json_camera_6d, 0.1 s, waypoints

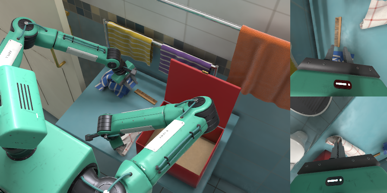R -118 197 1403, 12 42 90, -42 -80 43, 2. L -60 -56 1563, 39 53 75, -68 72 -15, 30. Base. Camera 1328, -1 -57 -82
{"right": {"position": [-0.118, 0.197, 1.403], "rotation": [-0.898, 0.433, -0.080, -0.423, -0.798, 0.429], "gripper": 0.002}, "left": {"position": [-0.060, -0.056, 1.563], "rotation": [0.624, 0.451, -0.638, -0.677, 0.720, -0.153], "gripper": 0.030}, "base": [0.000, 0.000, 0.000]}

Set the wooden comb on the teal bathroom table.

{"right": {"position": [-0.118, 0.197, 1.403], "rotation": [-0.896, 0.439, -0.068, -0.424, -0.800, 0.424], "gripper": 0.005}, "left": {"position": [-0.060, -0.054, 1.548], "rotation": [0.535, 0.563, -0.630, -0.787, 0.604, -0.129], "gripper": 0.030}, "base": [0.000, -0.001, 0.000]}
